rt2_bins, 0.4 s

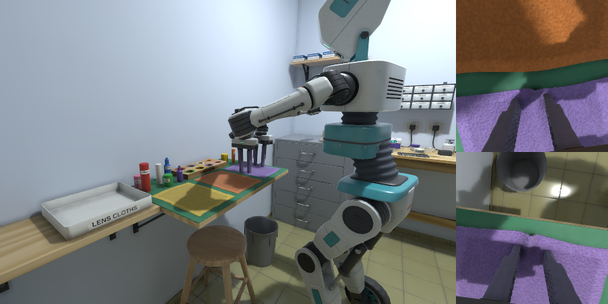R 485 108 15, -1 6 -100, -97 -24 0, 35. L 453 241 15, 2 -7 -100, 97 25 0, 36. Base. Camera -319 969 336, 76 -61 -21, -62 -78 -1

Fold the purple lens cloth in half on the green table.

0 128 128 128 128 128 128 201 128 127 128 128 128 128 203 128 128 128
